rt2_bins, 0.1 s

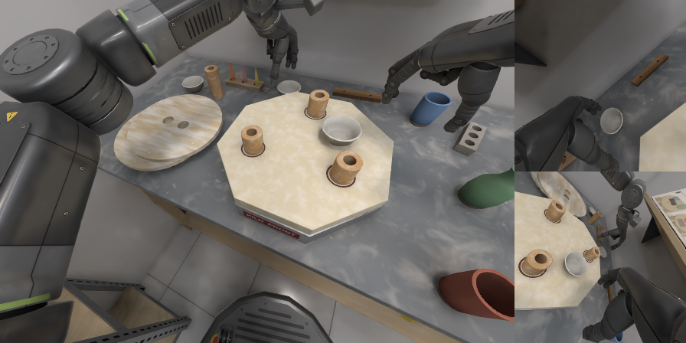R 536 -179 158, 18 -17 -97, 70 71 1, 81, tips 15 -2 124, 24 95 126, 7 95 126, -10 40 66, -21 40 59. L 748 56 94, -1 1 -100, -94 34 1, 93, tips 15 7 124, 24 -101 126, 6 -101 125, -10 -40 66, -21 -39 59. Base. Camera 252 16 359, 54 16 -83, 18 -98 -7

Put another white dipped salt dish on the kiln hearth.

0 128 128 128 128 128 128 40 128 128 128 128 128 128 128 128 128 128 128 128 128 128 128 134 124 122 127 128 132 10 128 128 128 128 128 128 128 128 128 128 128 128 128 128 128 128 128 128
